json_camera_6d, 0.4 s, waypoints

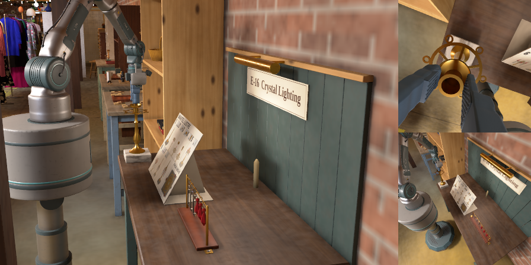R -302 -151 2204, -1 97 23, 30 23 -93, 38. Base. Camera 681, 0 -97 -24
{"arm": {"position": [-0.302, -0.151, 2.204], "rotation": [0.955, -0.063, 0.290, 0.297, 0.226, -0.928], "gripper": 0.038}, "base": [0.000, 0.000, 0.000]}

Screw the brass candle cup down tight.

{"arm": {"position": [-0.294, -0.152, 2.209], "rotation": [0.690, -0.168, 0.704, 0.723, 0.166, -0.670], "gripper": 0.038}, "base": [0.000, 0.000, 0.000]}
